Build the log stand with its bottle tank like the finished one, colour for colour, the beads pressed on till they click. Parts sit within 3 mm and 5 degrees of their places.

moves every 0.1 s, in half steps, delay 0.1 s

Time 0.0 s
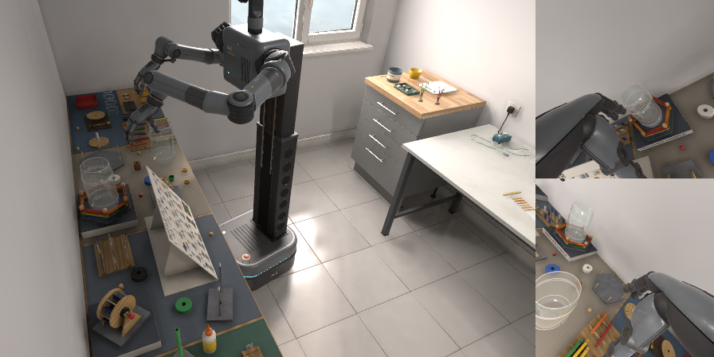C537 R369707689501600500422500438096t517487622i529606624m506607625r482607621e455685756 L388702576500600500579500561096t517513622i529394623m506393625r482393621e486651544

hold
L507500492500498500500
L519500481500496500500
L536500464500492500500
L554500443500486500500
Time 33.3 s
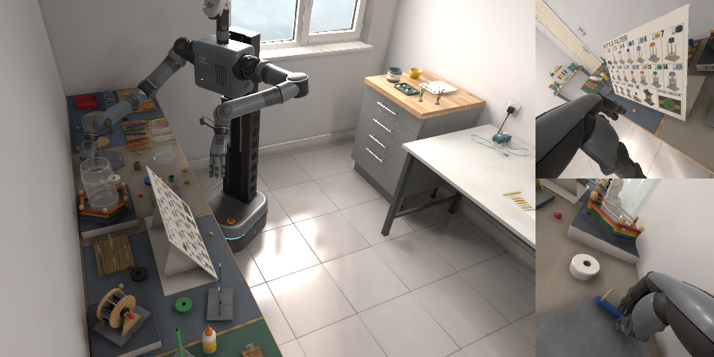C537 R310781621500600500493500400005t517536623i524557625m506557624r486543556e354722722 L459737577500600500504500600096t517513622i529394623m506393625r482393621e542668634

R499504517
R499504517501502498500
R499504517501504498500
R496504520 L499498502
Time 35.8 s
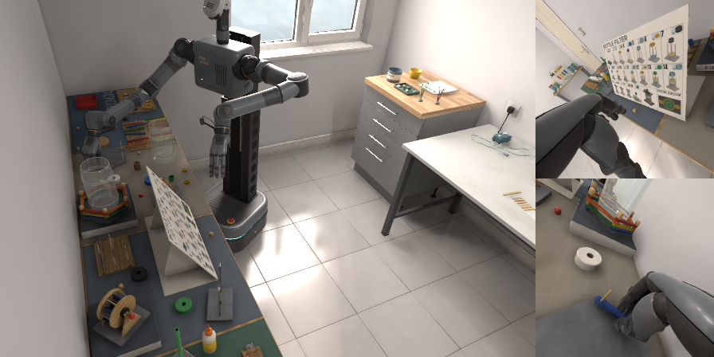C537 R309781629500600500486500401008t517535624i525559625m506559625r486543556e353726731 L459737577500600500504500600096t517513622i529394623m506393625r482393621e542667634

Rt500497500i500503500m500503500
Rt500492500i501508500m500507500r500498504
Rt500491500i501509500m500505500r500499505
Rt500490500i500505500r500499505
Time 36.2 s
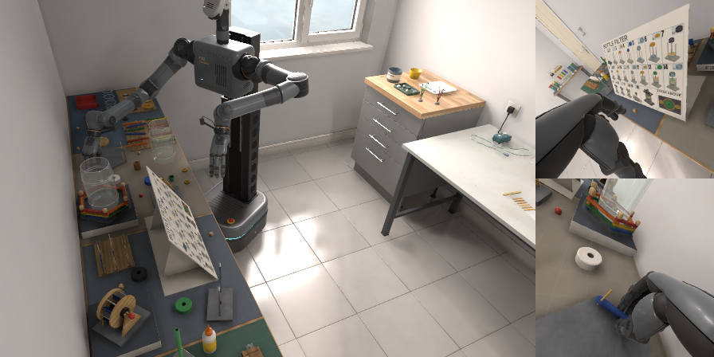C537 R310782630500600500486500401013t517533623i525562625m506563624r487542557e353727731 L459737577500600500504500600096t517513622i529394623m506393625r482393621e542668634

Ri500501500r500499506
R499502502t500494500i500499500
Rt500496501i500499500r500499504
R499494502t500497501
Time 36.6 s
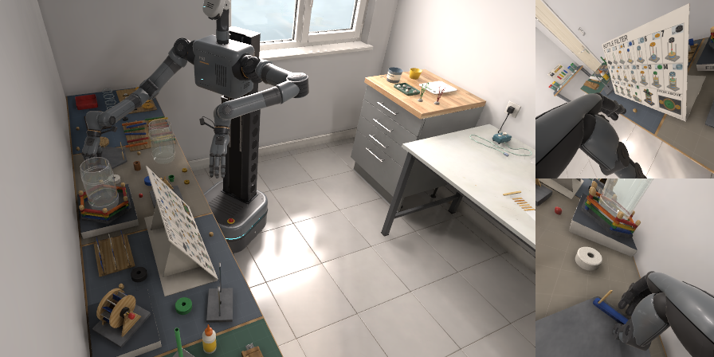C537 R310782630500600500487500401025t517525623i525567625m506566625r487541565e353727731 L459737577500600500504500600096t517513622i529394623m506393625r482393621e542668634

R500482500t500498501
R500458500t500502500
R500432503t500504500
R502428520500490500500t500504500
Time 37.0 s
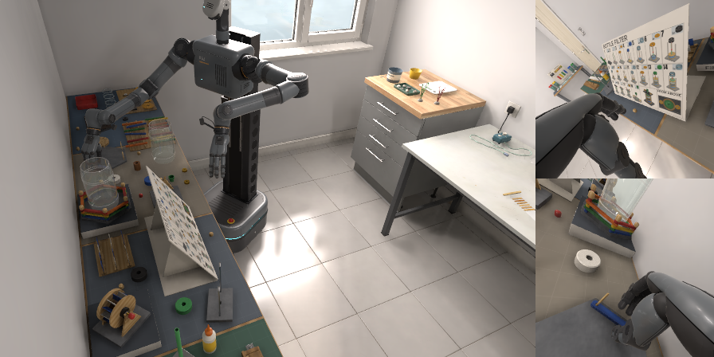C537 R309777630500600500487500401027t517523624i525567625m506566625r487540567e353726732 L459737577500600500504500600096t517513622i529394623m506393625r482393621e542668634

R504442542500478500500
R507464555500472500500
R505486556500470500500
R503498547501474498500
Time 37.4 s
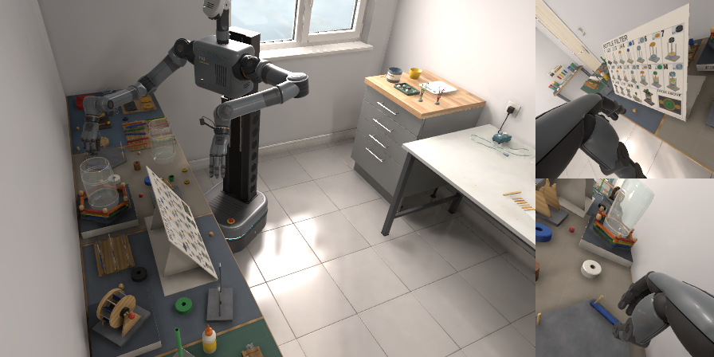C537 R310765637499600500499500400023t517527624i525567625m506566625r487540567e349724740 L459737577500600500504500600096t517513622i529394623m506393625r482393621e542668634

R503500531501482498500
R502500517
L500500500
hold
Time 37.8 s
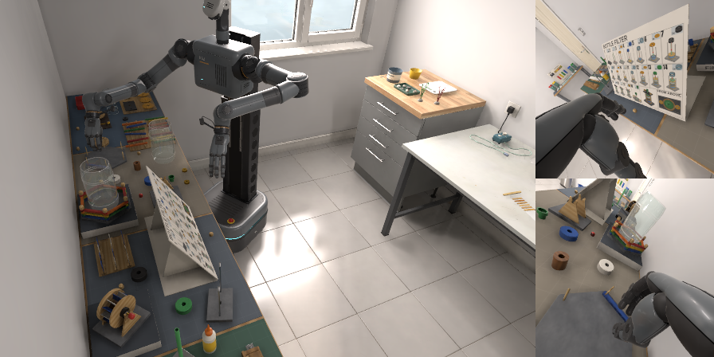C537 R311765645499600500513500401023t517527624i525567625m506566625r487540567e347724746 L459737577500600500504500600096t517513622i529394623m506393625r482393621e542668634

R500500500500498500500
hold
hold
hold
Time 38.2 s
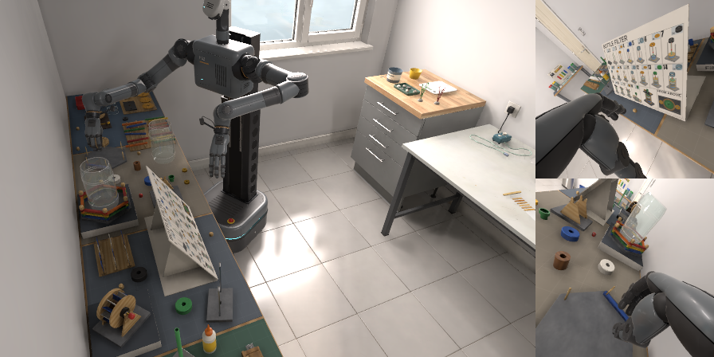C537 R311765645500600500514500401023t517527624i525567625m506566625r487540567e347723746 L459737577500600500504500600096t517513622i529394623m506393625r482393621e542668634

B495500500
B484500500
B469500500
B456500499
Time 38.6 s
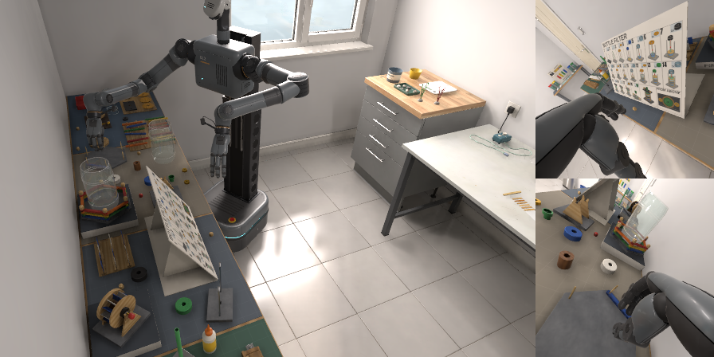C537 R312766648500600501514501401023t517527624i525567625m506566625r487540567e349723748 L461738579501600501504499600096t517513622i529394623m506393625r482393621e543668637

B447500499
B444500499
B446500499
B454500499
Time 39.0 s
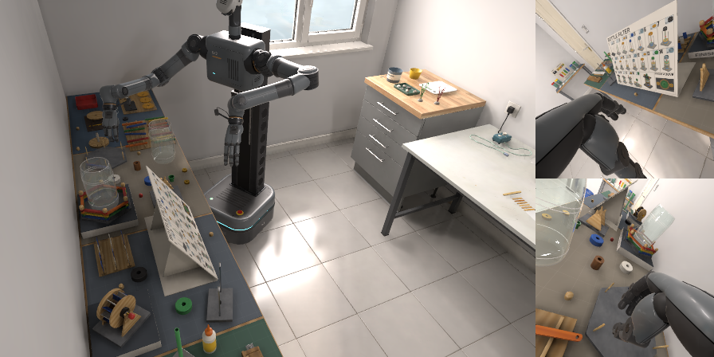C537 R325764669499600500514500401023t517527624i525567625m506566625r487540567e360723766 L474737600500600500504500600096t517513622i529394623m506393625r482393621e554668655

B467500500
B482500500
hold
hold
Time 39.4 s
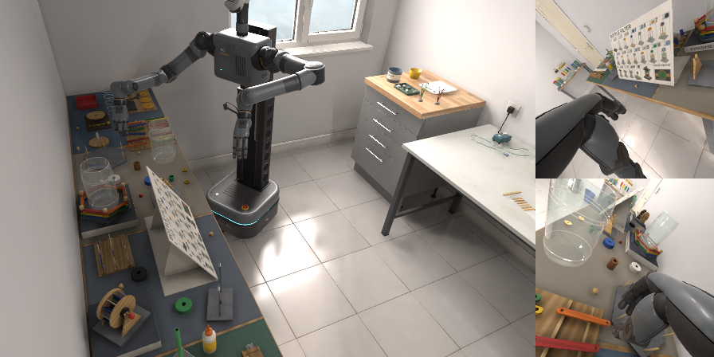C537 R332764680499600500514500401023t517527624i525567625m506566625r487540567e368723780 L480737611500600500504500600096t517513622i529394623m506393625r482393621e562668667

hold
hold
hold
R504496517i500499500
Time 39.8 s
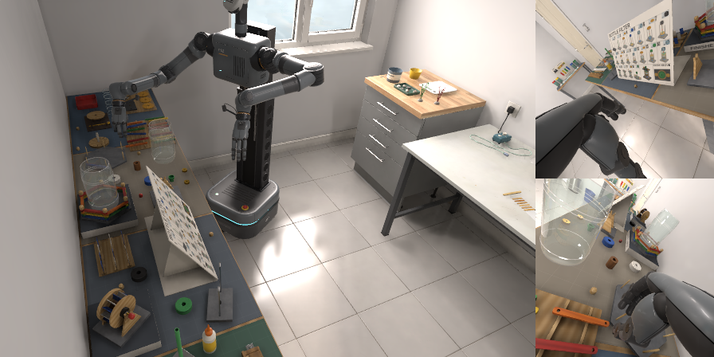C537 R331765678500600500514500401023t517527624i525567625m506566625r487540567e368723779 L479737610500600500504500600096t517513622i529394623m506393625r482393621e562668667

R504500529t500504499i500497499m500498499r500500499
R504502552t500501500i500499500m500499500r500501500
R506500575r500500501
R511500590r500500501
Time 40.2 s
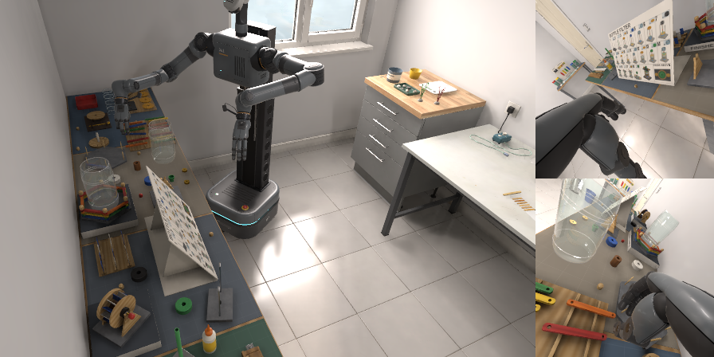C537 R332765687500600500514500401020t517529623i525565625m506565624r487541566e369724786 L479738610500600500504500600096t517513622i529394623m506393625r482393621e562668667

R512500593
R509514580
R508528563
R504540539
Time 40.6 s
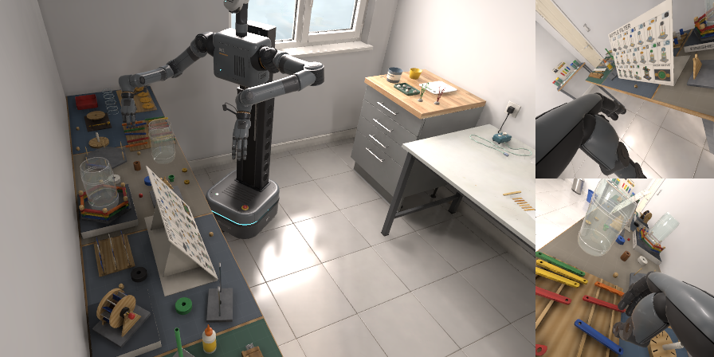C537 R335767706499600500513500401021t517528624i525565625m506565625r487540567e373725804 L480737610500600500504500600096t517513622i529394623m506393625r482393621e562668667

R502546520
R499542507
R499532502500500500500
R501518498
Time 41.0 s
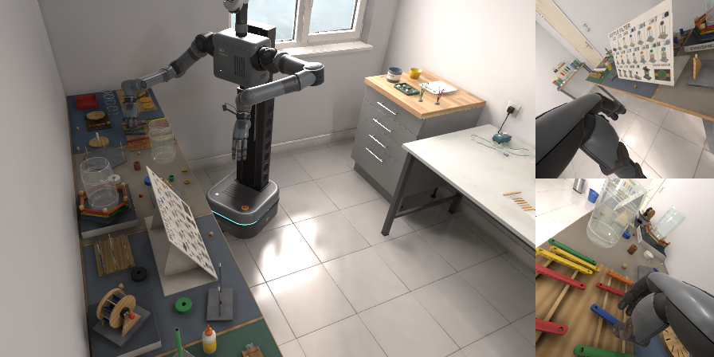C537 R335776710500600500513500401021t517528624i525565625m506565625r487540567e376727808 L480737610500600500504500600096t517513622i529394623m506393625r482393621e562668667

hold
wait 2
R500500500
R500504500
R500508500
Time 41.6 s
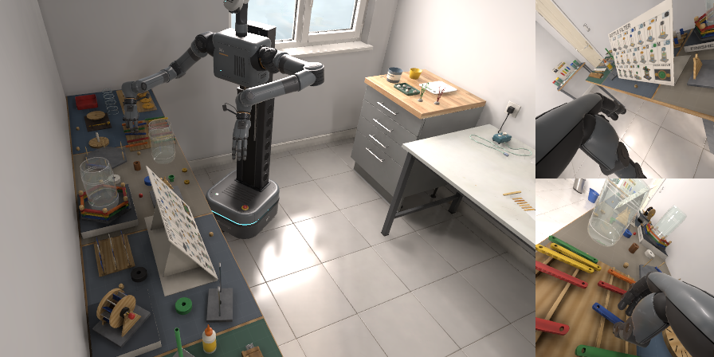C537 R335777709500600500513500401021t517528624i525565625m506565625r487540567e377727808 L480737610500600500504500600096t517513622i529394623m506393625r482393621e562668667

R500510500500498500500
R498510499
R500510500
R500510500
